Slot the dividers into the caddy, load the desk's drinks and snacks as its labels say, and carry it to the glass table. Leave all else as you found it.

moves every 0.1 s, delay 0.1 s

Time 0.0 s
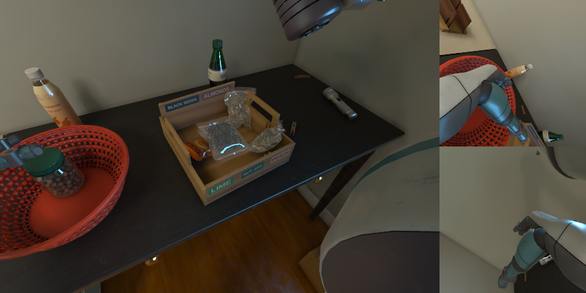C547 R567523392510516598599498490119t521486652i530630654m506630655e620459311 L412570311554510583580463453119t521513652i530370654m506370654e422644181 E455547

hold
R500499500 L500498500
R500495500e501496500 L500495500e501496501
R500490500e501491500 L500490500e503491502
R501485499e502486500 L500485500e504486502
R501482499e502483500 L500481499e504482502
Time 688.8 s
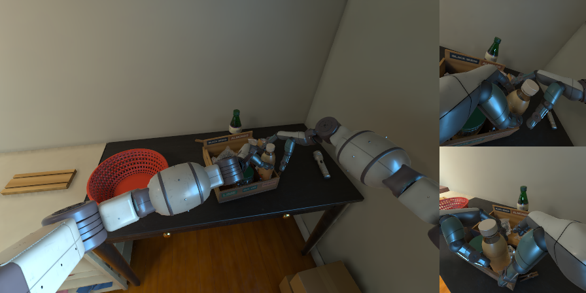C542 R557660409452584475455500589117t522489653i530625655m506627655e627600290 L550657399581554523531494405049t521485653i530416654m506413654e413630307 E508542

L501501497500480500500
L501501498500480500500
L501502497500479500500
L501501497500479501500e537519487
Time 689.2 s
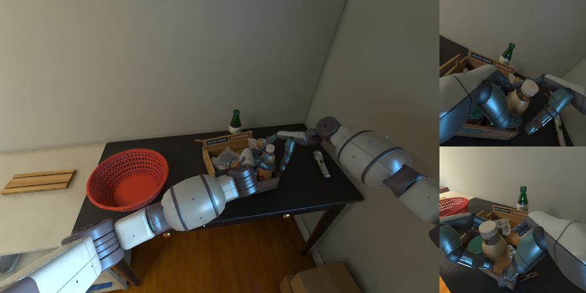C542 R557659408452584476455500589117t522489653i530625655m506627655e627600290 L550657398572553544555493417049t520485653i530416654m506413654e424639300 E508542

L502501496500479501500t505469495i499519495
L502500497500480500500e538512491
L502500497500481500500
L502499498500486500500
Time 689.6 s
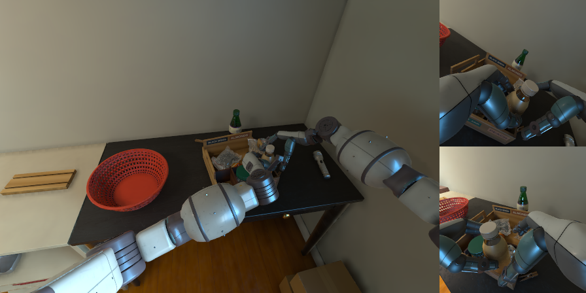C542 R557659409452584476455500589117t522489653i530625655m506627655e627600290 L550657398558554561575493434049t519484653i530416655m506413654e438644296 E508542

L501500499500492501500
Lt508469495
hold
hold
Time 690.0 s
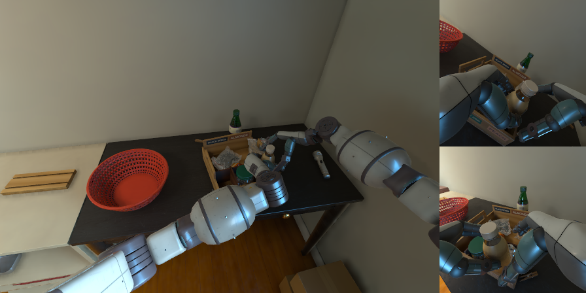C542 R557660409452584476455500589117t522489653i530625655m506627655e627600290 L550657398554554565579494439049t519484653i530416655m506413654e442645295 E508542

hold
L500500499500499499500
hold
hold
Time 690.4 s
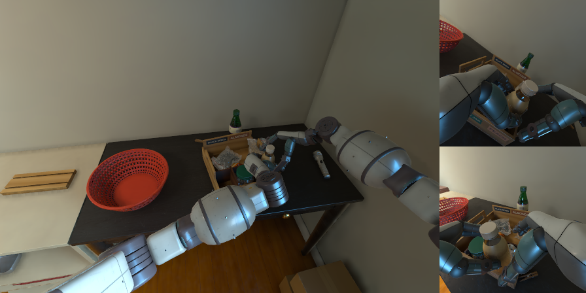C542 R557660409452584476455500589117t522489653i530625655m506627655e627600290 L550657398554554565579494439049t519484653i530416655m506413654e442645295 E508542

L500499500
Lt508469495
hold
hold
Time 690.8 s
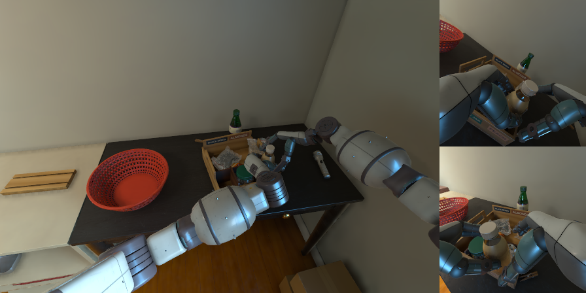C542 R557660409452584475455500589117t522489653i530625655m506627655e627600290 L550657398554554565579494439049t520484653i530416655m506413654e442645295 E508542

hold
hold
hold
hold
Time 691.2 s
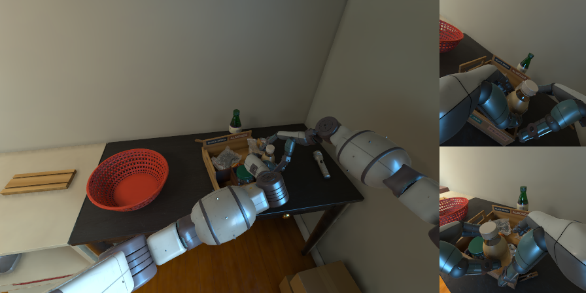C542 R557660409452584476455500589117t522489653i530625655m506627655e627600290 L550657398554554565579494440049t520484653i530416655m506413654e442645295 E508542

hold
Lt509469495m499511496
hold
L500502500
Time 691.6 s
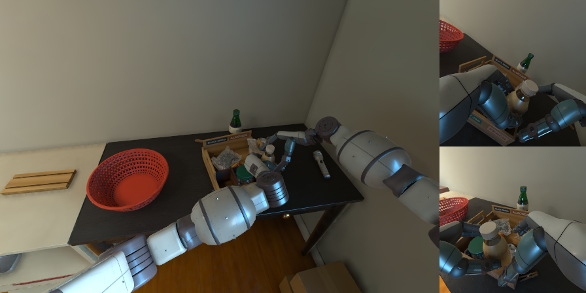C542 R557660409452584476455500589117t522489653i530625655m506627655e627600290 L550657398553554565579494440049t520484653i530416655m505414654e442645295 E508542

L500505500
L500507499
L500508499e499500500
L501507500
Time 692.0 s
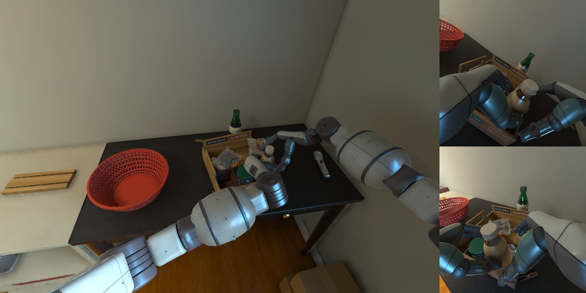C542 R557660409452584475455500589117t522489653i530625655m506627655e627600290 L550660398553554565580495440049t521484653i530416655m505414654e442646295 E508542

L501504501
L501503500i499520494m501509497
hold
hold
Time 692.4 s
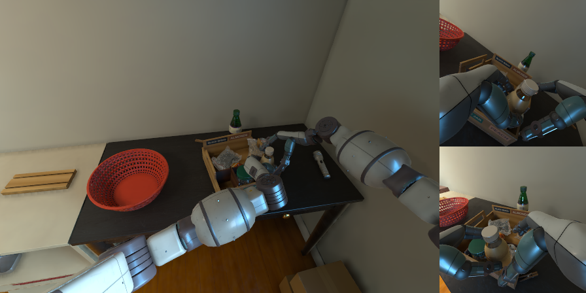C542 R557660409452584476455500589117t522489653i530625655m506627655e627600290 L550661398553554566580495440049t522484653i530416655m505414654e442646295 E508542

hold
hold
R510493504 Lt504481498i499512497m500505499
R519487508 L501500500t501497500i500502500m500501500
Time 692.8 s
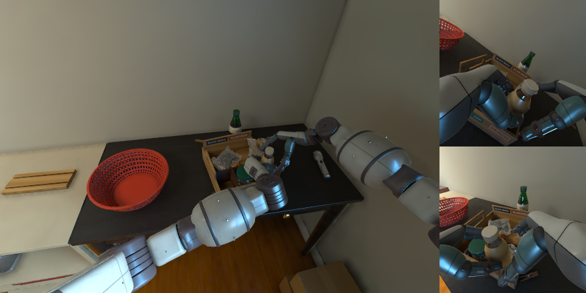C542 R558659409452584475455500589117t522489653i530625655m506627655e627600290 L550661398553554566580495440049t522485653i530416655m505414654e442646295 E508542

R524484510498502500500 Lt500501500i500499500m500499500
R522488508495504500500 L501500501
R518491505492508499500 Lt501500500i500500499m500499500
R513494503488512499500e507485503 Li500500499
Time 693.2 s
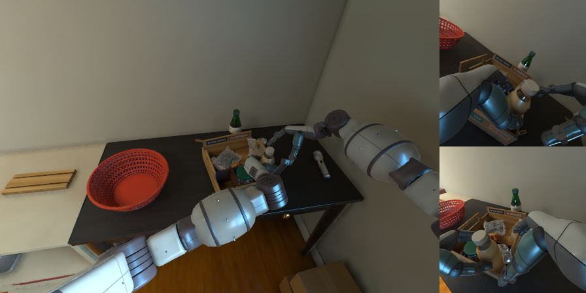C542 R567653412450582473460506592117t522489653i530625655m506627655e628596292 L550661398553554565580494440055t521488653i531413655m505412654e442646295 E508542

R509498500486514499500 L500499500500500500500t501502500i500497500m500497500
R508498500486514499500 L499498499t501504500i499490500m500489500
R507499499486513499500 L494493493t500506500i499482500m501483500
R506499499486513499500 L488489486t500507500i499483500m501485500
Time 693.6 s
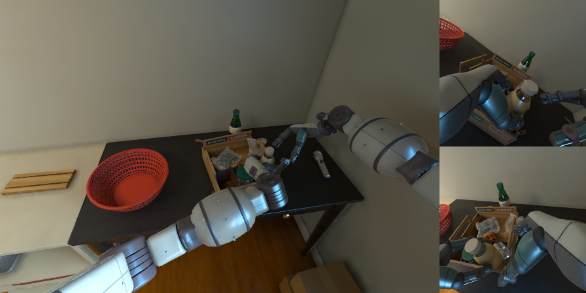C542 R570652412445577467479525594117t522489653i530625655m506627655e630591293 L549659396553554565580494440070t522492653i530402655m505401654e441646294 E508542

R505500498486513498500 L483484482t500508500i500487500m500489500e480502494
R505500498486514498500 L480480483t500509500i500491500m500491501e477500496
R505500499486514498500 L473475487i500494500e473498497
R505502498486513499500 L466471492t500502500m500496500e469495499
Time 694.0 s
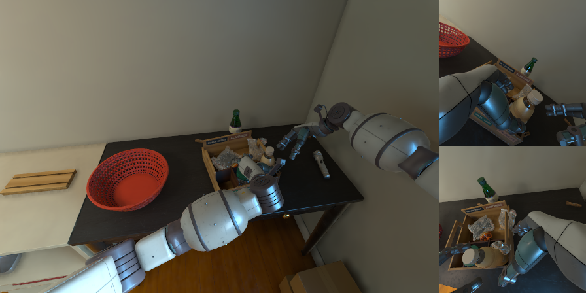C542 R572652411439571464498544590117t522489653i530625655m506627655e630587294 L541651390553554565580494440094t522502653i530387655m506387655e433646292 E508542

R505501498486513499500 L463470506t500499500e469491505
R505500498486513499500 L464473520500500501500t500497500e473487511
R505501498486513498500 L470483535500500502500t500497500e481484516
R505502498486513498500 L477490545499500503500t500497500e489483519
